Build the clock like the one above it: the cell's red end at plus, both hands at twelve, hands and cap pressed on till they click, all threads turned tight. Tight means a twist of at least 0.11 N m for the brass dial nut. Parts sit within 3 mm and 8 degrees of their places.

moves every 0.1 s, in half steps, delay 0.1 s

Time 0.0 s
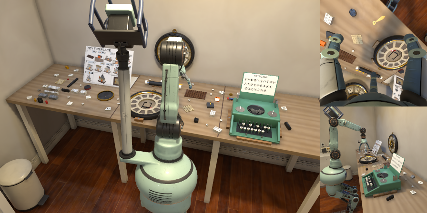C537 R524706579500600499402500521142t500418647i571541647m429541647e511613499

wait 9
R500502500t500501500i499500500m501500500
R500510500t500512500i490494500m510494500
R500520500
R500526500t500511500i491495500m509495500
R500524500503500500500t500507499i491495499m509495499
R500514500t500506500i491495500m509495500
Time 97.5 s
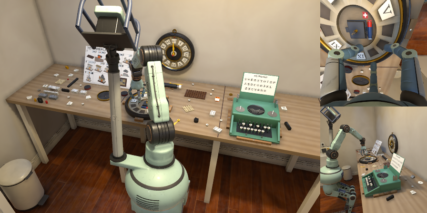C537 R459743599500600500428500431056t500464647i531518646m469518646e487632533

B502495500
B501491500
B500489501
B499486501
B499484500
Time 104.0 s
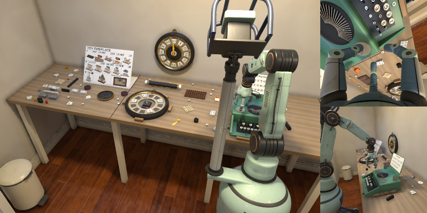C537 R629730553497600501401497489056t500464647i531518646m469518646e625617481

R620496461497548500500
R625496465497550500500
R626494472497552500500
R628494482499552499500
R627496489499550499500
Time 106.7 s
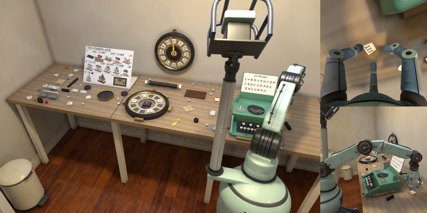C537 R710754594495600500461498592056t500464647i531518646m469518646e665669525

R499518499t500506498i493496498m507496498
R499530499t500502500i498499500m502499500
R500538500501502499500t500505499i494497499m506497499
R500536500t500498501i502502501m498501501
R500528500m498501501
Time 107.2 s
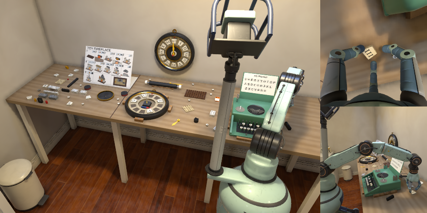C537 R710762594495600501462497592044t500469646i526515646m474515646e666671526

R500520500
R500512500
hold
hold
R500500500t500506500i496497500m505497500
Rt500512500i490494500m511494500
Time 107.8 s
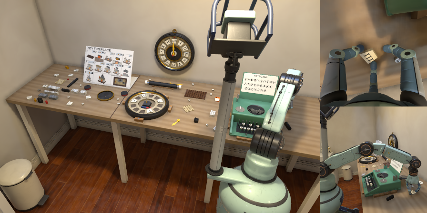C537 R710765594495600501462497592051t500466646i529517646m471517647e666672526

Rm511494500
Rt500512500i490494500m511494500
Rt500502499i500500499m503497498
Rt500504498i498498498m506493496
Rt500505497i498499498m507491495
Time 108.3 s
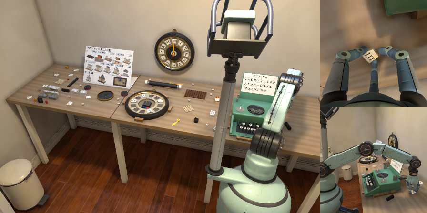C537 R710764594495600501462497592033t500475648i519511646m478516648e666672526

Rt500509497i495497498m508490496
hold
hold
R500490500
R500478500
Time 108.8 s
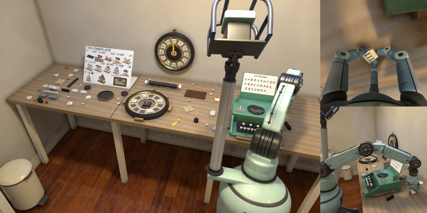C537 R710765594495600501462497592029t500475647i515509644m479515647e666672526

R500460497
R502446491
R505444472500504500500
R509450449500510500500
R515460422499514499500m507489496
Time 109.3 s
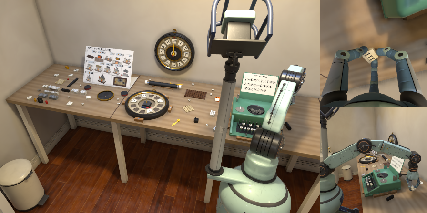C537 R710754591496600501463497593029t500475647i514508644m479515647e665664523

R517470399499516499500
R520476387499518499500
R521476383496520499500
R521476383496520499500
R521476383497518497500
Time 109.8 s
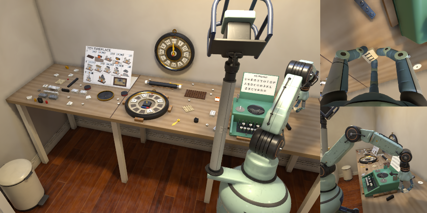C537 R715745564497600501478498597029t500475647i514508644m479515647e662644508

R519476382499518499500
R521476383499518499500
R520478390497518497500
R517480402497516497500
R513486427499512499500
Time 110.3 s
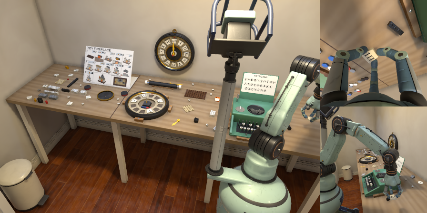C537 R721739533499600501495499600029t500475647i514508644m479515647e658631493

R508490453497508500500m506489496
R505496477497504500500
hold
hold
hold
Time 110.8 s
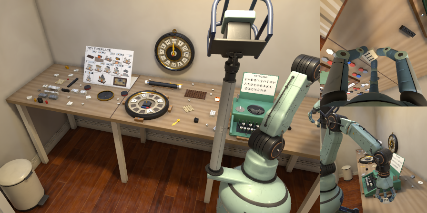C537 R723737521500600500501500600029t500475647i514508644m478514647e657628488

B496500500
B485500500
B474500500
B473500500
B484500500
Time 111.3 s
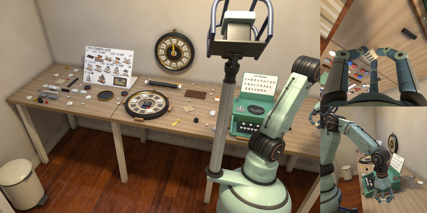C537 R721737517500600500501500600029t500475647i514508644m478514647e655628482

hold
B502502500
B502503500
B501505500
B500506500
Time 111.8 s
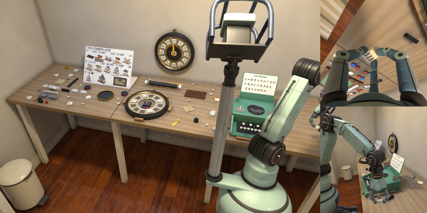C537 R719737513500600500501500600029t500475647i514508644m478514647e654628479

B500507500
B500508500
B499510500
B499511500
B500513500
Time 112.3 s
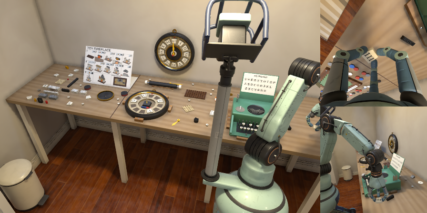C537 R715737514500600500501500600029t500475647i514508644m478514647e649628480

B500514500
B500515500
B500517500
B500518500
B500519500
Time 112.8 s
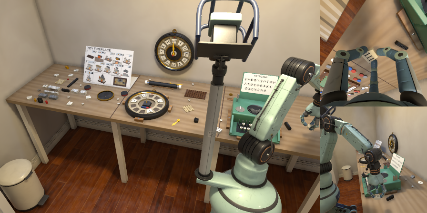C537 R707737516500600500501500600029t500475647i514508644m478514647e640628483

B500520500
B500521500
B500522500
B500523500
B500525500
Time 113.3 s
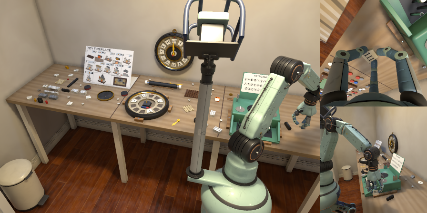C537 R697737519500600500501500600029t500475647i514508644m478514647e632628485

B501526500
B501527500
B500528500
B500529500
B500530500
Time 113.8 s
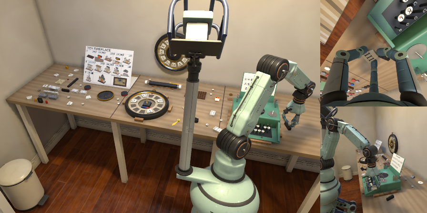C537 R684737523500600500501500600029t500475647i514508644m478514647e618628489

B500532500
B500533500
B500532500
B500533500
B500535500
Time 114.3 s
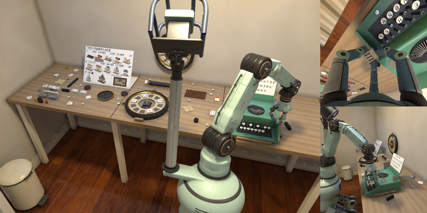C537 R667737528500600500501500600029t500475647i514508644m478514647e602628494

B500535500
B500536500
B500537500
B500537500
B500537500
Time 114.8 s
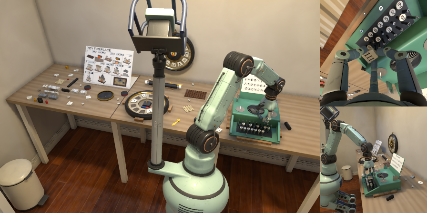C537 R648737533500600500501500600029t500475647i514508644m478514647e583628499

B500537500
B500539500
B500539500
B500540500
B501540500
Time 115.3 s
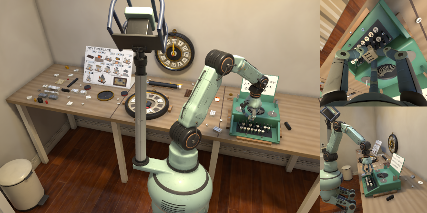C537 R626737540500600500501500600029t500475647i514508644m478514647e559628506

B501540500
B500540500
B500541500
B500542500
B500541500
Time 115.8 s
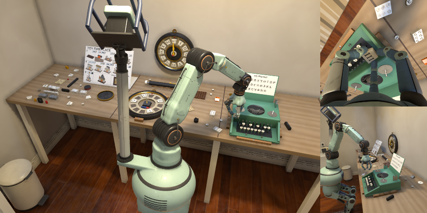C537 R607737545500600500501500600029t500475647i514508644m478514647e542628511

B500541500
B500542500
B500542500
B500541500
B500542500
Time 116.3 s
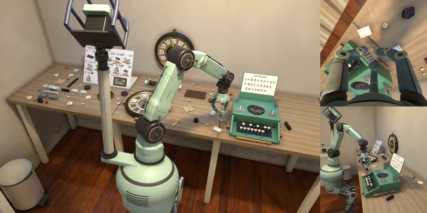C537 R583737552500600500501500600029t500475647i514508644m478514647e516628519

B500542500
B500541500
B500541500
B500540500
B500541500
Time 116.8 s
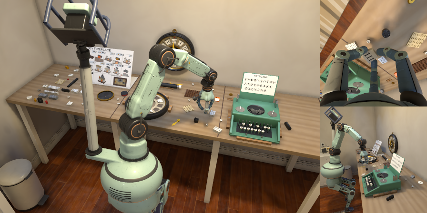C537 R562737558500600500501500600029t500475647i514508644m478514647e494628525

B500540500
B500539500
B500539500
B501539500
B501539500
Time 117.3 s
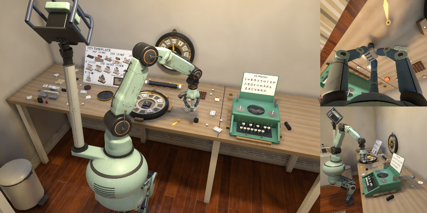C537 R541737564500600500501500600029t500475647i514508644m478514647e474628531

B500538500
B500537500
B500536500
B500535500
B500536500
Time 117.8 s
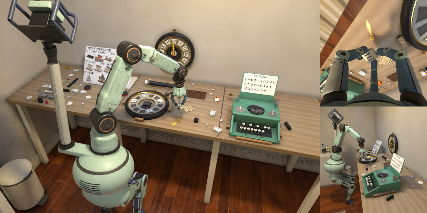C537 R522737570500600500501500600029t500475647i514508644m478514647e454628537

B500535500
B500534500
B500532500
B500532501
B500531501
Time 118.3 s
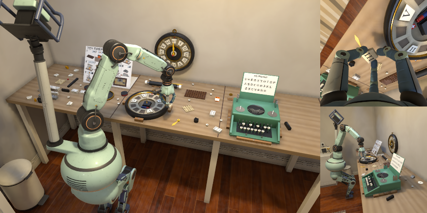C537 R506737575500600500501500600029t500475647i514508644m478514647e440628541

B500530500
B500529499
B500528500
B500527500
B500526500
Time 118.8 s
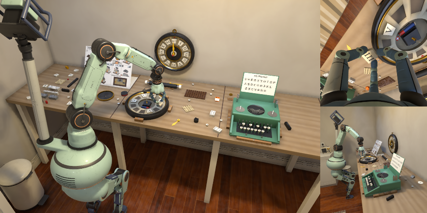C537 R490737579500600500501500600029t500475647i514508644m478514647e425628545

B500525500
B500523500
B500522500
B500521500
B500520500
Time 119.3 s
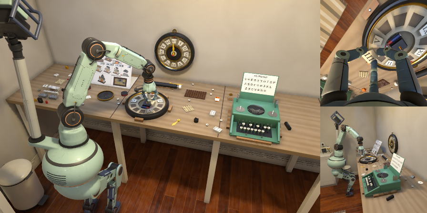C537 R477737583500600500501500600029t500475647i514508644m478514647e410628550

B500519500
B500518500
B500516500
B500514500
B500513500
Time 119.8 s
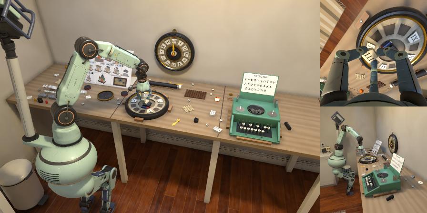C537 R468737586500600500501500600029t500475647i514508644m478514647e402628552

B500512500
B500511500
B500510500
B500509500
B500507500
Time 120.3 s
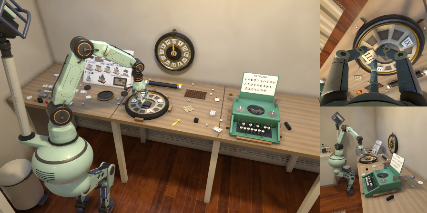C537 R461737587500600500501500600029t500475647i514508644m478514647e395628554

B500505500
B501504500
B501503500
hold
hold
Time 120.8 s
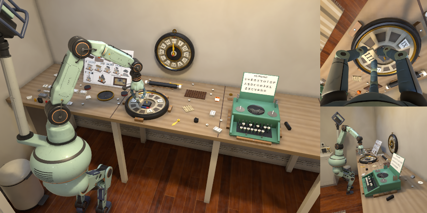C537 R459737588500600500501500600029t500475647i514508644m478514647e394628554

hold
hold
hold
R516504506500498500500
R537508515501494501500
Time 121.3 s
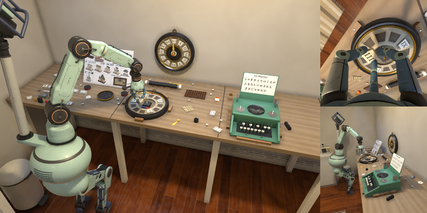C537 R459737588500600500501500600029t500475647i514508644m478514647e395629555

R568514530500490503500
R591522540502486504500
R605530545503484503500
R604536544503484503500
R588546538503486500500
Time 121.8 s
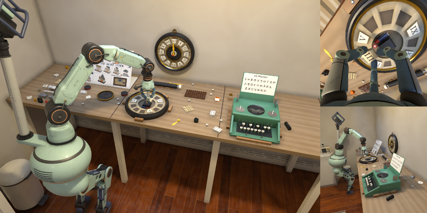C537 R481742598496600501490499599029t500475647i514508644m478514647e415647562

R566556528503490500500
R539550517503494500500
R517538508
R506524503
R501514501
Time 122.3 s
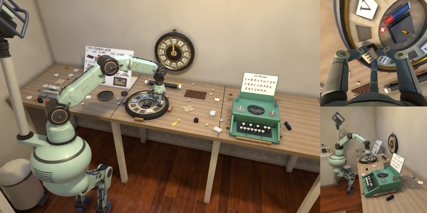C537 R493754603495600502483497599029t500475647i514508644m478514647e424661565

hold
hold
hold
hold
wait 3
R496506502497498494500m506491497
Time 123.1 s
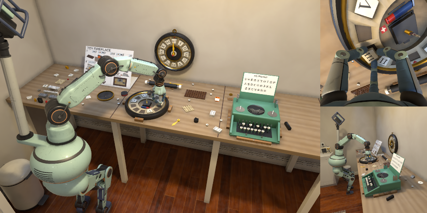C537 R494756604496600502483497599029t500475647i514508644m478514647e424662565

R492512503495496487500t500507498i501501501
R492512503495496485500
R494510500495496485500t500506498i502501501m505492498
R497510500
R499508501
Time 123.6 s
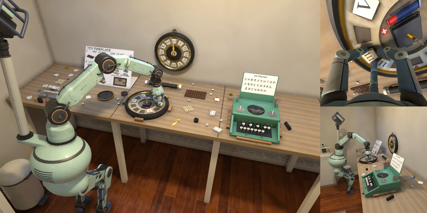C537 R492759604506600498480503598030t500475647i515509645m478515648e420658567

R499506501
R496502502
hold
R496502502500500503500t500504498m505495498
Rt500502499m502498499
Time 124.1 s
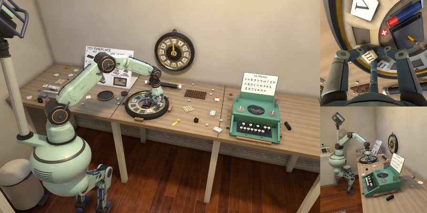C537 R492759604507600498480503598031t500475647i516509645m477514648e420657567

Rt500499500i501501500m499501500
Rt500497500i503502500m497502500
Rt500495500i505503500m496503500
Rt500494499i508504501m495503499
Ri507504501
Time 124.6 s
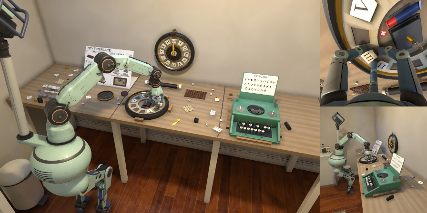C537 R491759604506600499480503598038t500471647i519511645m475515647e420658567

Rt500496499i506503501m496501499
Rt500499500i504502501
R500492500t500502500m500499500
R500482500t500497500i506503501m498501500
R500472500t500497500
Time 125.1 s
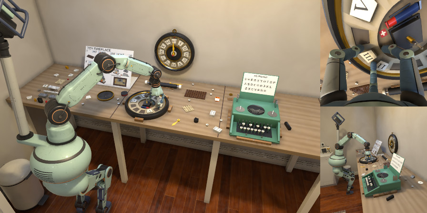C537 R491758604506600499480503598048t500468646i526515646m471517646e419657567

R500470500
R500474500
R500482500
hold
hold
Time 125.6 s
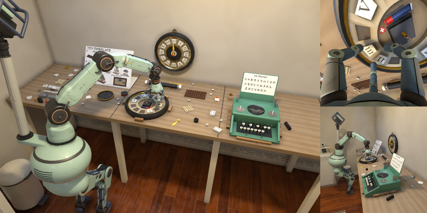C537 R491752604506600499480503598055t500464646i531517647m469518646e418654566

hold
R489486503
R473472505
R445464515501498501500
R419466523
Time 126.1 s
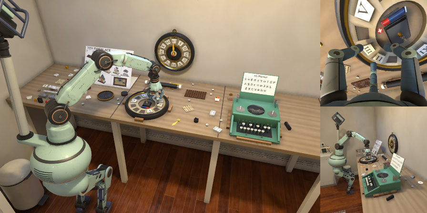C537 R487748605506600499480502598055t500464646i531517647m469518646e413649566

R395478528
R384492532500500503500
R380500533
R375502535500498503500
R375504535
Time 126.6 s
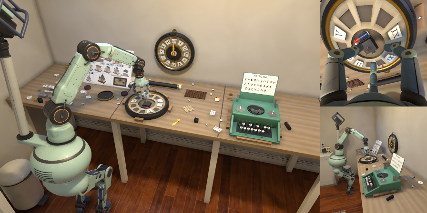C537 R458745613505600499479502598055t500464646i531517647m469518646e395636567

R377508533500500503500
R378510532500500506500
R377510533
R377510533500498503500
R378512532500498503500
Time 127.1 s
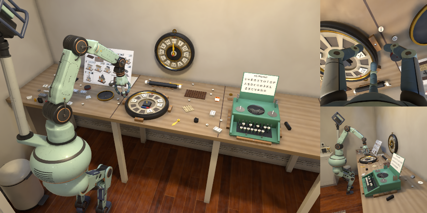C537 R424747622503600499478501598055t500464646i531517647m469518646e381629567

R380512533
R377512533502500504500
R375510535
R377510533500498503500
R377510533500498503500
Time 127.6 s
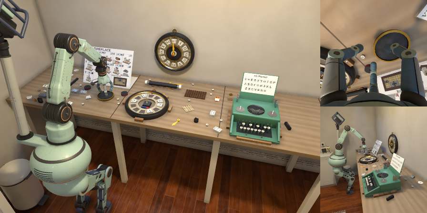C537 R394749630502600500478501598055t500464646i531517647m469518646e371628569

R380512533502498504500
R391512530
R410510523
R445510515500500503500
R473510508
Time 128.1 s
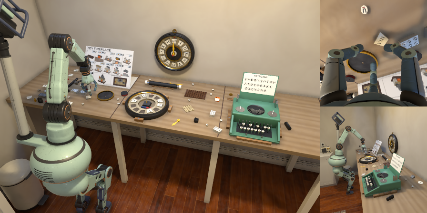C537 R362753638501600500476500597055t500464646i531518647m469518646e361631575

R492508503
R497506500
hold
R500500500
hold
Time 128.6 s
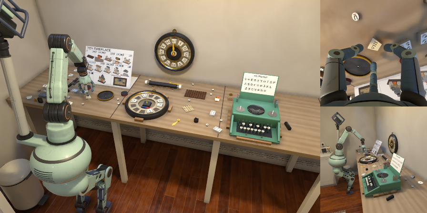C537 R360754638500600500476500597055t500464646i531518647m469518646e361631575

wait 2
R499504501501518501500
R499510504501538501500
R496516507503566503500
R493522510504590504500
R492526509504598504500
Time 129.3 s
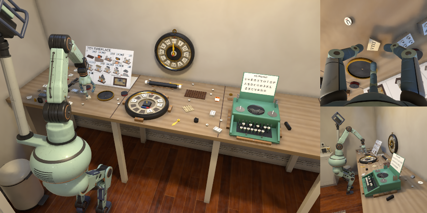C537 R360757640499600502514498599055t500464646i531517647m469518646e361633577

R493526507503590506500i499500500m501500500
R495526506503566506500t500504500i494497499m505497499
R499524504503540503500t500499500i499500500m501500500
R499518501501518501500t500503500i495497499m504497499
R499512501t500504500i497498500m503498500
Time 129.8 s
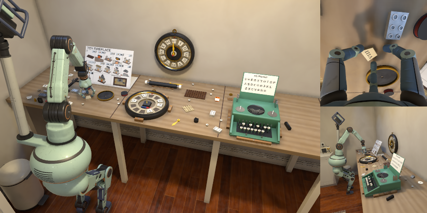C537 R358763641498600505567498574050t500466646i528516646m472516646e361635580

Rt500511500i490494500m509495500
Rt500511501i490495501m509495501
Rt500511500i490495500m509495500
Rt500501499i499500499m501498499
Rt500503497i498499497m505494496
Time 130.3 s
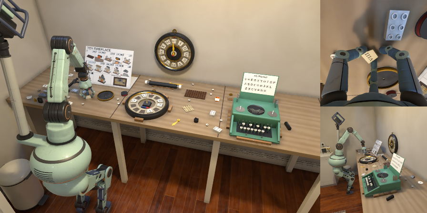C537 R358764641498600505569498573033t500474648i519511647m478515648e361636581

Rt500503497i499499497m505493496
Rt500508498i495497498m508492497
Rm506493498
Rt500508498
hold
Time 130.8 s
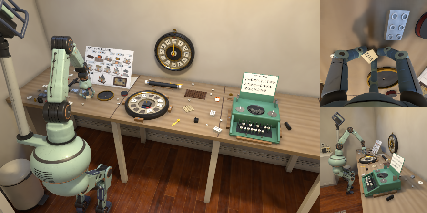C537 R358765641498600505569498573029t500474647i514509644m479514647e361636581

R500498500
R500490500
R501478499
R503458497500502500500m506491497
R510446495500506500500
